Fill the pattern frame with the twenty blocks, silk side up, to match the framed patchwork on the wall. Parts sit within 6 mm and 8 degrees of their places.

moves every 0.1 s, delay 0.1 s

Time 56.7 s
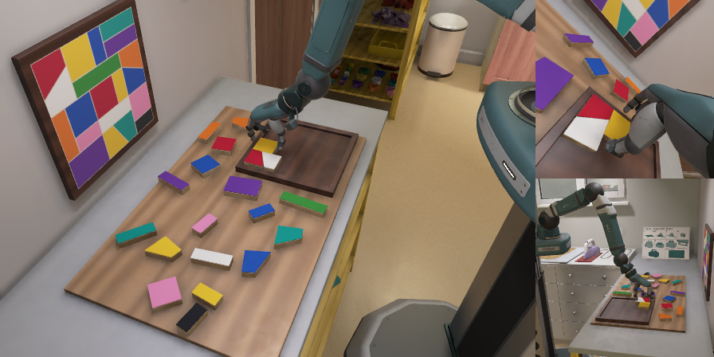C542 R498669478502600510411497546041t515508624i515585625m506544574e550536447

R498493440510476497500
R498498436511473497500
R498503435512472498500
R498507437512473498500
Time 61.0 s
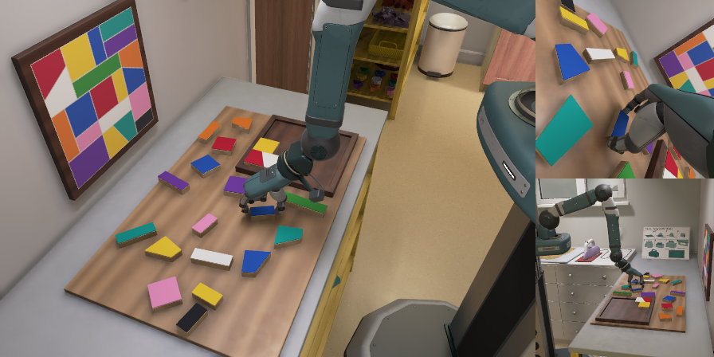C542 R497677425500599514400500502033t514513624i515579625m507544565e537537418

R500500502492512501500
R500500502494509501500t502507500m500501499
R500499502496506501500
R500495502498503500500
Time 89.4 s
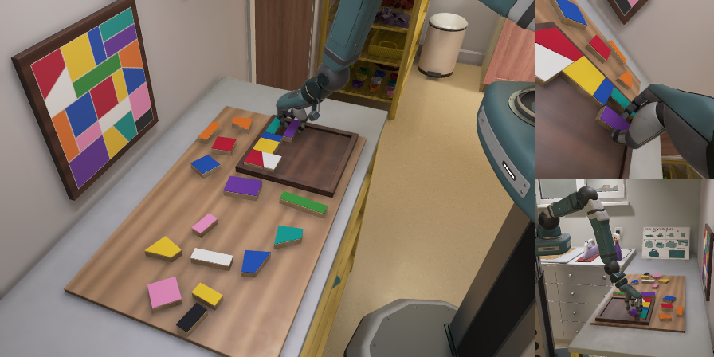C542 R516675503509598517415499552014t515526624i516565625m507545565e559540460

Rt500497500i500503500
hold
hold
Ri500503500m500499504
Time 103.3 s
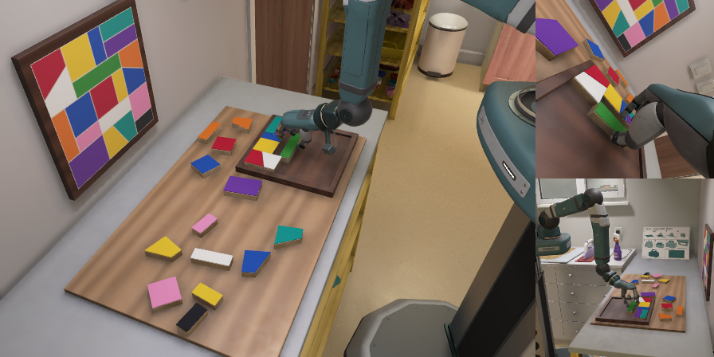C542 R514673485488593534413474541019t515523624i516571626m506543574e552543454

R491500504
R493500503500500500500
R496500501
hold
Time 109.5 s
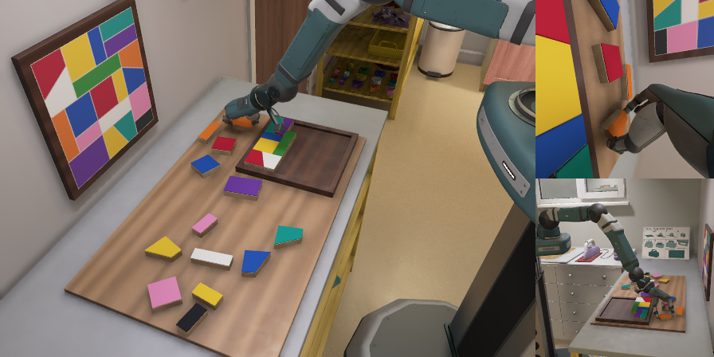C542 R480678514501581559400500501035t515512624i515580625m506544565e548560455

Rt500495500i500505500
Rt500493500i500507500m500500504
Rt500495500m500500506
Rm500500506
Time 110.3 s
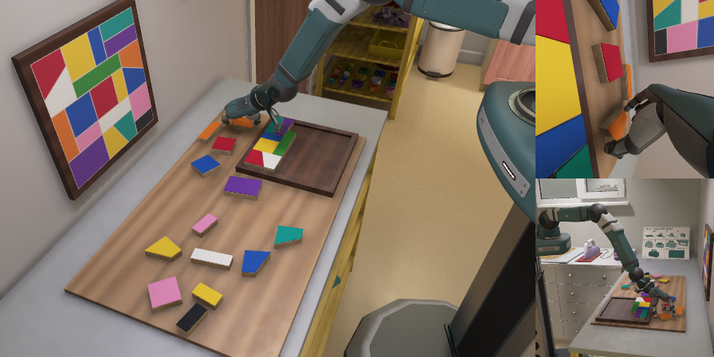C542 R480678514501581558400500501046t515505624i515588625m506544573e548560455

hold
R501499500
R501494500
R500488500500501501500
R500486500496505503500
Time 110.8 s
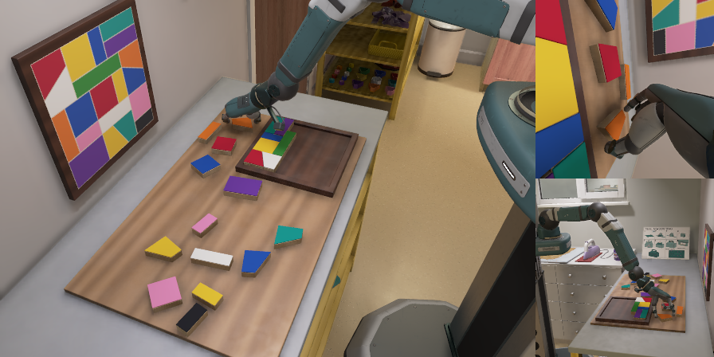C542 R480676514500581559400500501045t515506624i515588625m506544574e548559455

R500488501491510506500t500505500i500494500
R501491502486515510500
R502493503484519512500t500505500
R502494503483521513500t500502500
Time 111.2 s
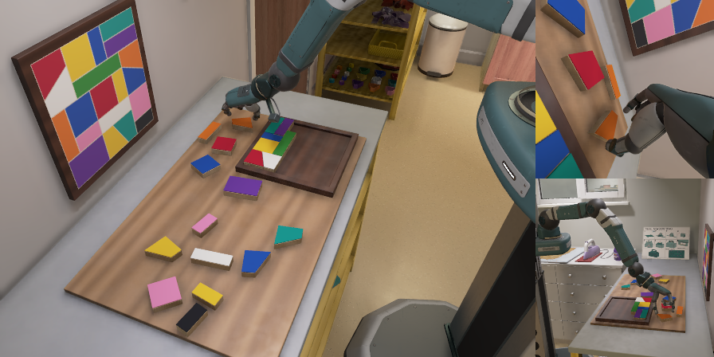C542 R480671514500589545402490520039t515509624i515583625m506544574e549555455

R502496503483521513500t500506500i500494500m500500498
R502498503483521513500t500501500i500498500m499500500
R502499502483521514500t500505500i500494500m500500498
R503499502483521514500t500499500i500502500m500500501
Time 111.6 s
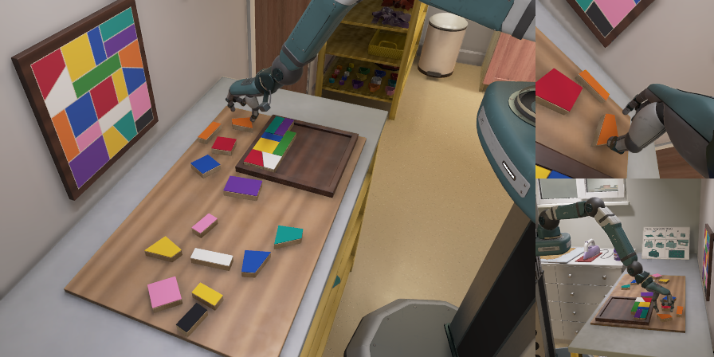C542 R481670514492597521417482553033t515513624i515579625m506544573e551553457

R503500502483521513500
R503502502483521513500
R504503502484521514500
R504504502484521514500
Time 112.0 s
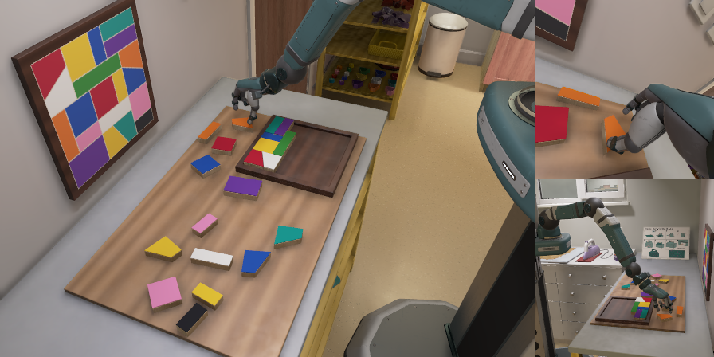C542 R482670514475597501442485580034t515513624i515581625m506544574e552553458

R504504501485520513500
R503505501487517511500
R503505501489514509500
R502503501493510506500
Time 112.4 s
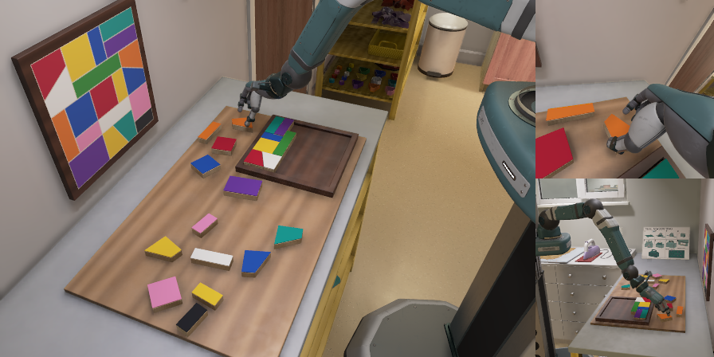C542 R482672514457590490469496595035t515512624i515581625m506544574e553555459

R501502501496506504500
R501501500498503502500
hold
R500500500
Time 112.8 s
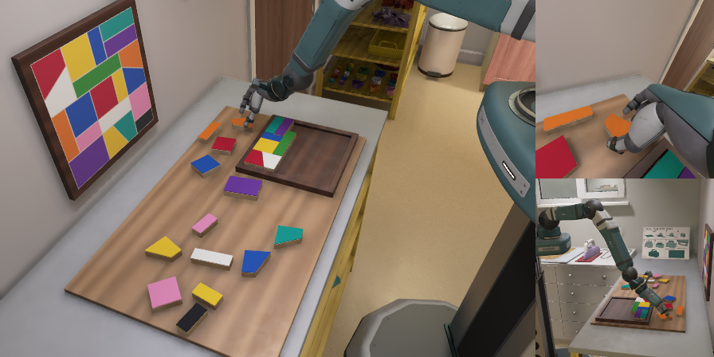C542 R483673514451586488477500597035t515512624i515581625m506544574e553556460

hold
R500501500
R500505500
R500509501
R500511501
R500509500500501501500
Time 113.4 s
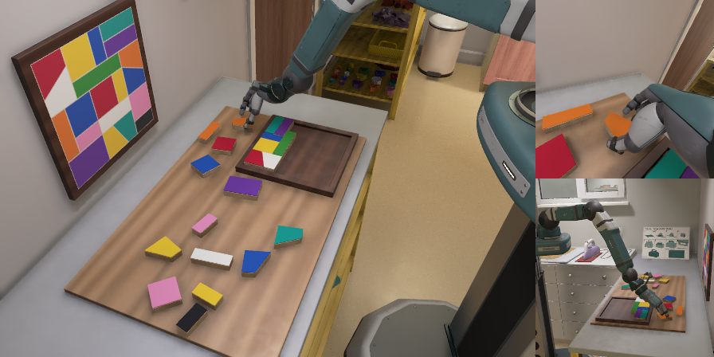C542 R482675514451587488477500597035t515512624i515581625m506544574e553558460

R500505500
R501502500500500500500
hold
R500500500t500505500i500495500
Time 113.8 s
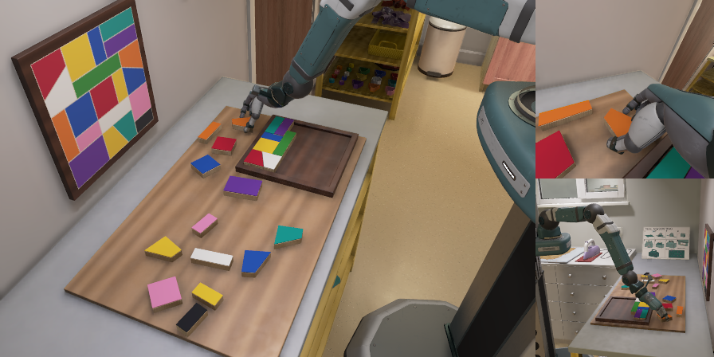C542 R483678514451586489478500597035t515512624i515581625m506544574e553560460

hold
Rt500505500i500495500
Rt500504500i500495500
Rt500504500i500495500
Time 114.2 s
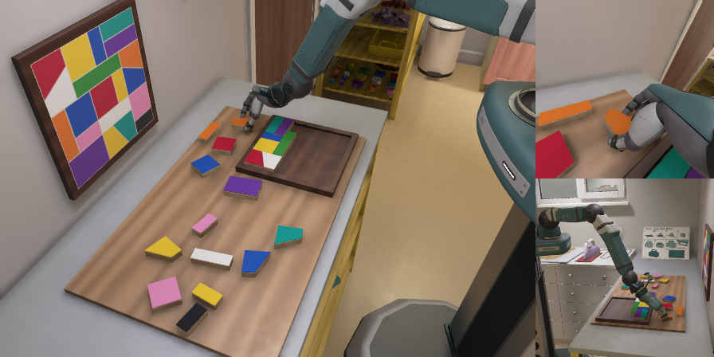C542 R482678514451586489478500597028t515517624i515576625m506544574e553560460

Ri500495500
Rt500501500i500499500
Rt500504499i501496499m500500499
Rm500500497
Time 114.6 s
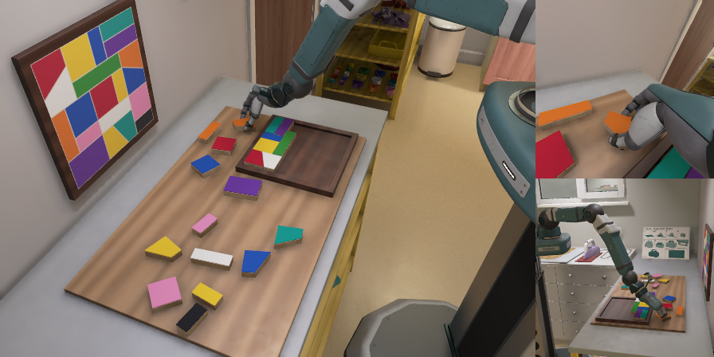C542 R482678514451586489478500597025t515519624i515574625m506544574e553560460

hold
Rt500503500i500497500m500500497
Rm500500497
hold
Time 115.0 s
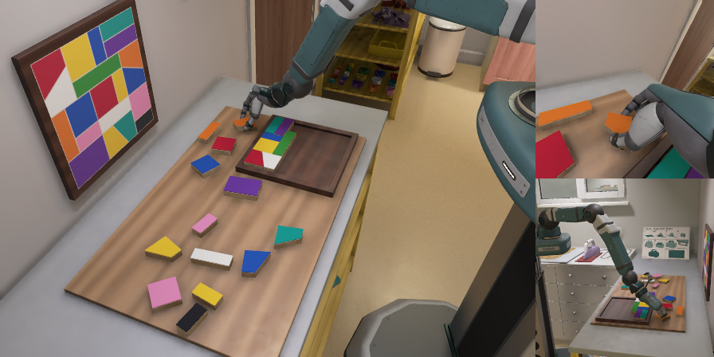C542 R482678514451586489478500597023t515520624i516572625m506544571e553560460

Rt500504500i500496500m500500498
R500499500500498498500i500495499
R499499500501496496500t500505499m500500499
R498499500502493493500i500494499m500500499
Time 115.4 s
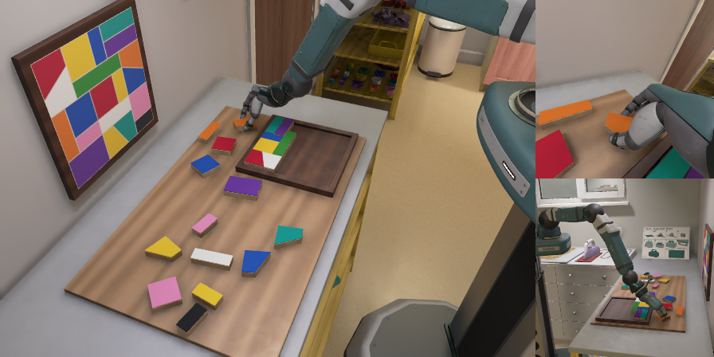C542 R482677514453587488476500597022t515520624i515572625m506544568e553560460

R498499500503491491500t501506499
R498499500504489489500m500500499
R498500500504487488500
R498499500505487489500i501494499
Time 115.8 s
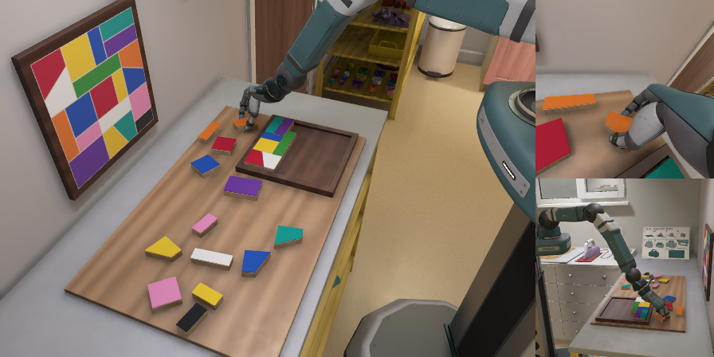C542 R482678514468594487462500592022t516521624i515571625m506544567e553559460

R498499499505487490500t500506499m500500499
R498499499505486490500
R497500499506486490500
R498500499506486491500
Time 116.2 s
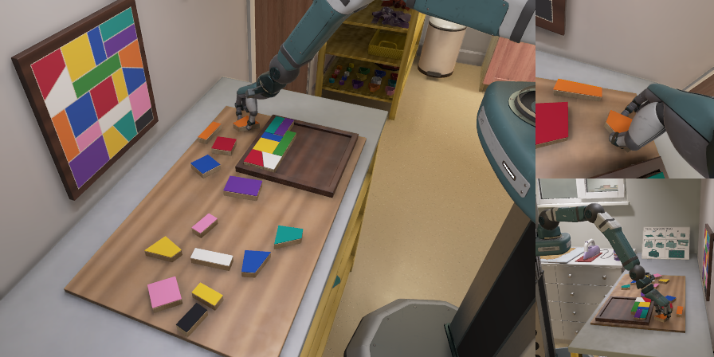C542 R482677514485598490444500583022t516521624i515571625m506544566e552560459

R498499499507486492500m500501499
R498499498507486493500i501493499
R498500498507485493500t500506499
R499500499508485493500
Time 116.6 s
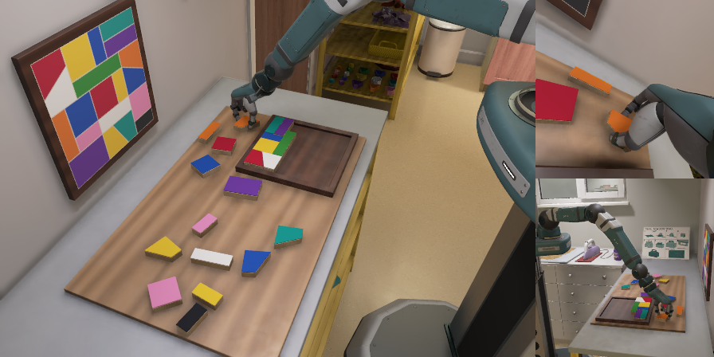C542 R482677514498600498427500568022t516521624i515571625m506545565e551560459

R499500499508486494500m500500499
R499500498508486494500
R499500497509485494500
R499500498510486495500
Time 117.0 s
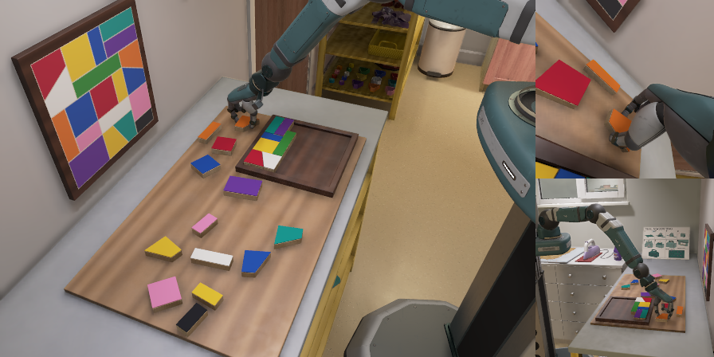C542 R482678514507599512414500550022t516521624i515571625m506545565e550560458

R499500498510486496500
R500501497509487496500
R500501498509489496500
R500500499507491498500
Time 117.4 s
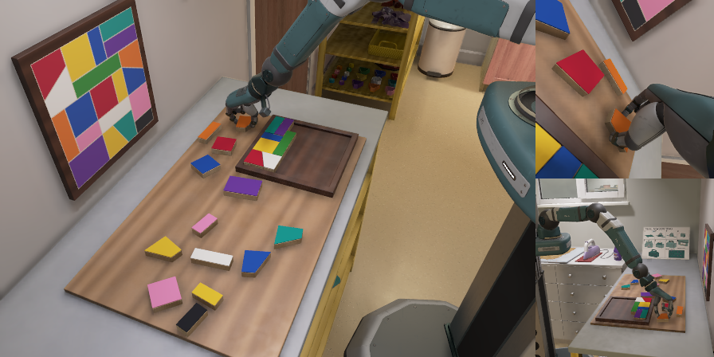C542 R481678514509596528405500532021t516521624i515571625m506545564e550560457

R501499499504495498500
R501494499502498499500
R504488499
R515481496499503501500
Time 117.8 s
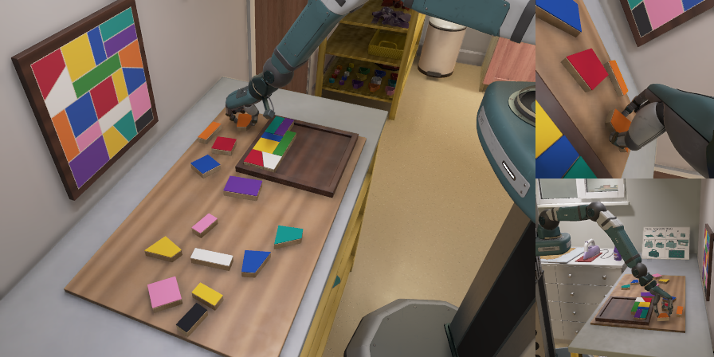C542 R482676514509594534403500525021t516521624i515570625m506545564e549558456

R528476494497506501500
R542477490495509501500
R552483488494511502500
R557492487494513502500
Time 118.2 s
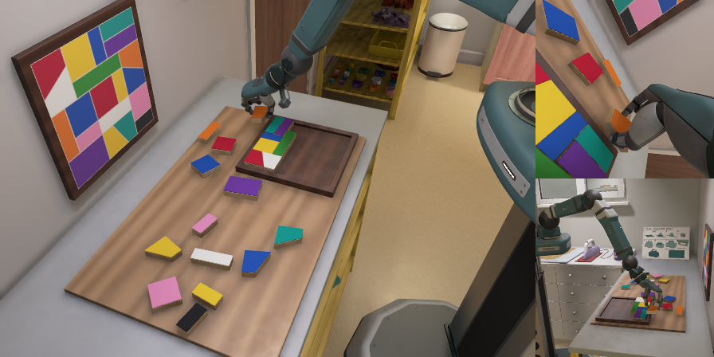C542 R496667510510595529406499535021t516521624i515570625m506545564e554544456

R556500487494513502500
R549505490495511502500
R540507492496509501500
R527507495497506500500
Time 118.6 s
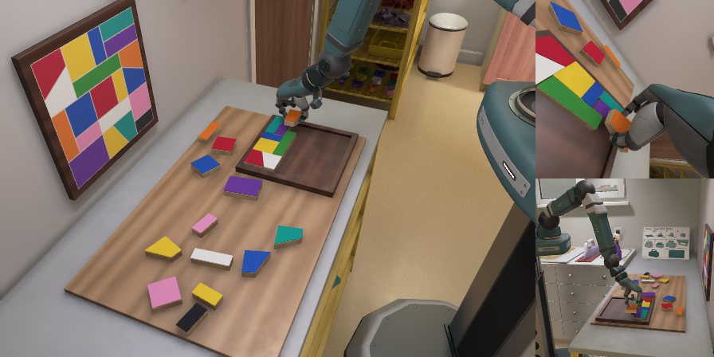C542 R518667504511597520414499551021t516521624i515570625m506545564e561534458

R517506497498504500500
R508504499
hold
hold
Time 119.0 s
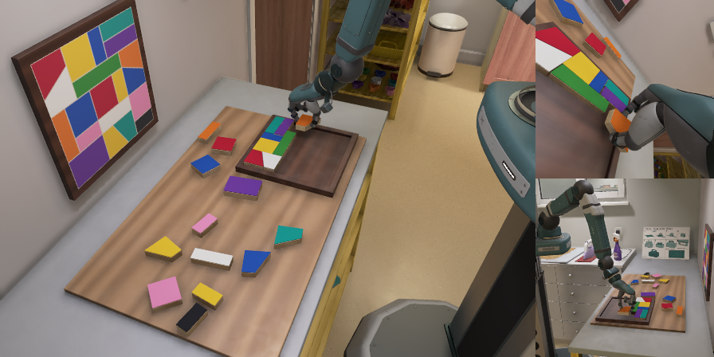C542 R524669503511598517416500555021t516521624i515570625m506545564e563533460

hold
hold
R501505500501500500500
R501509500
R501508499
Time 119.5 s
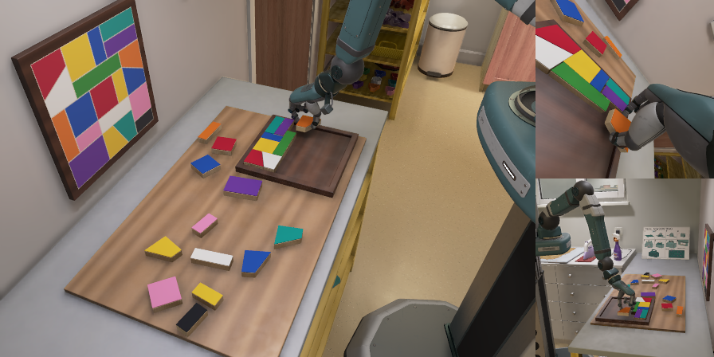C542 R525670503511598517416500555021t516521624i515570625m506545564e563534460

R500505498
R499505498
R499505500
R500506500501500500500
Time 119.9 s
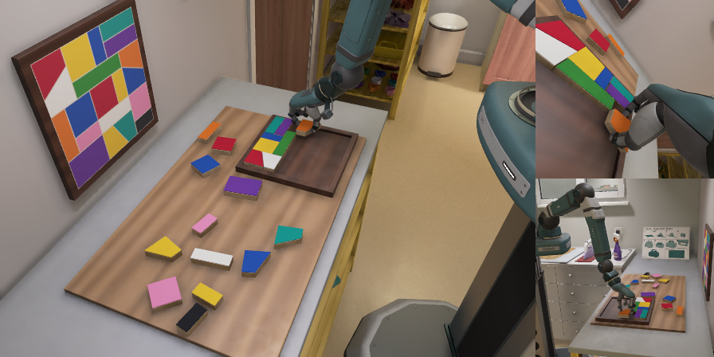C542 R525673502511598517416500555021t516521624i515570625m506545564e562537461

R500507500t500505499i501495499
R500505500500500500500t500502500i500498500
Rt500499500i500501500
Rt500497500i500503500
